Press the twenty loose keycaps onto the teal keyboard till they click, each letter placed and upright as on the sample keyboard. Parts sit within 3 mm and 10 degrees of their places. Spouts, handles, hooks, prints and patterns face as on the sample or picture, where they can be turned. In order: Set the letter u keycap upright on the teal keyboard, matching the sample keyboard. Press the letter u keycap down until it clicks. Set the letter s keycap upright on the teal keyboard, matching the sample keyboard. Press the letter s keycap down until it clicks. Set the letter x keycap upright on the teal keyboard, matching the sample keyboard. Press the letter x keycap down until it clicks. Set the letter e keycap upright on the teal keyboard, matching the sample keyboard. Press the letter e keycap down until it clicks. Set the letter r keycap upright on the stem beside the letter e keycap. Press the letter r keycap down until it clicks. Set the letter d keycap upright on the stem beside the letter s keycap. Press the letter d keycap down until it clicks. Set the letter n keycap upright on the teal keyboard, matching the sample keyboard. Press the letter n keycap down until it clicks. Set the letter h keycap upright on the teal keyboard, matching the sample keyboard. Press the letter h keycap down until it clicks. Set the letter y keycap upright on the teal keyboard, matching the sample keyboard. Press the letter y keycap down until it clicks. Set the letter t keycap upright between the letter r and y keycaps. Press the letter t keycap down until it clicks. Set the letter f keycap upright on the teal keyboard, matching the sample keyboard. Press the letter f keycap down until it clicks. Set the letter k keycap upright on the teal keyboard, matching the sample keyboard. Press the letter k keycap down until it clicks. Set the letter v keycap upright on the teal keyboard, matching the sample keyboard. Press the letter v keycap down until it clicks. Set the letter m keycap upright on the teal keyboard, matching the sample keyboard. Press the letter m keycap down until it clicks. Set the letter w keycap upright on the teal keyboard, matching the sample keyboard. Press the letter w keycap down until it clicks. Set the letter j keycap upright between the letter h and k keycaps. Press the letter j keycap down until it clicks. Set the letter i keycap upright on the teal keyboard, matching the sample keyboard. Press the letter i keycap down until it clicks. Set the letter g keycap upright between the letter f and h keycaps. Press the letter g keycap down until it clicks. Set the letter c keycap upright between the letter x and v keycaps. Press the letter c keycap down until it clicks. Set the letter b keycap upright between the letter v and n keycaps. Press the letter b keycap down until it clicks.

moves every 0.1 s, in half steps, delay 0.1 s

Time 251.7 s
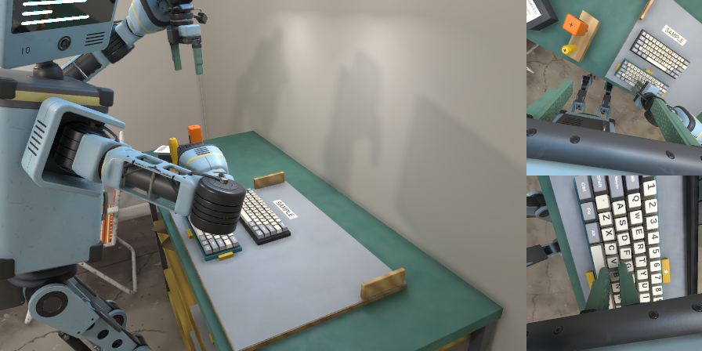C525 R444652498494599516590498543014e471594417 L441553547500600499565499424110e379532577

hold
hold
hold
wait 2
R503496503501500497500
R510492507
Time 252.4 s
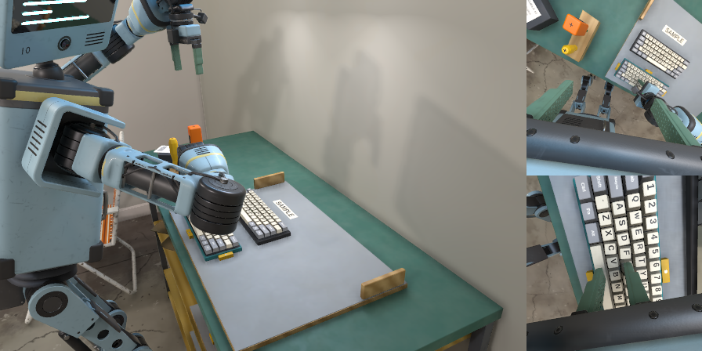C525 R444652498494599516590498543028e471594417 L441553547500600499565499424110e379532577

R521492513504502494500
R527498516505502491500
R518510512
R506522504
R501528497
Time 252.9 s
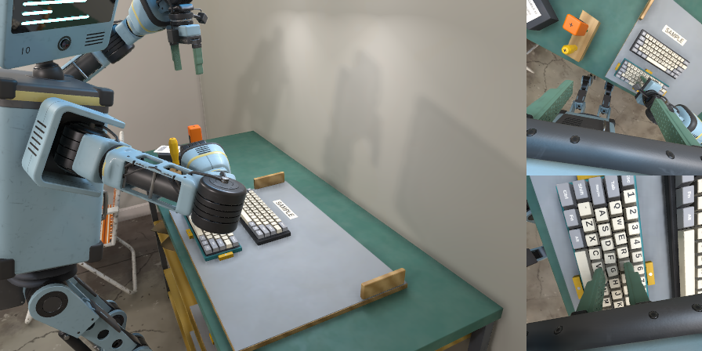C525 R449651501499598519590493542028e472594418 L441553546500600499565499424110e379532577

R503538497
R502540495
hold
hold
hold
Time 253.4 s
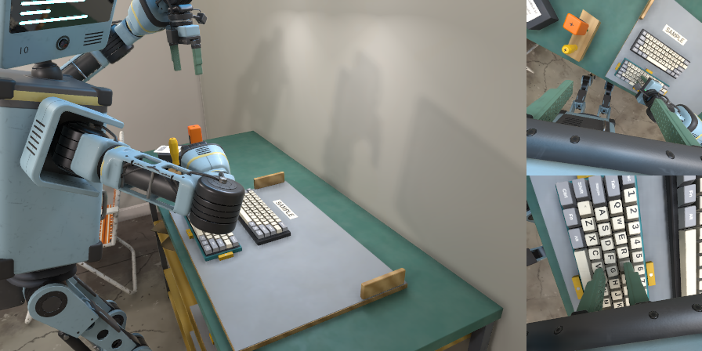C525 R449652501499598519590493542027e471594417 L441553547500600499565499424110e379532577

R500516500
R500496500
R501482502
R501472502
R498478501501500497500
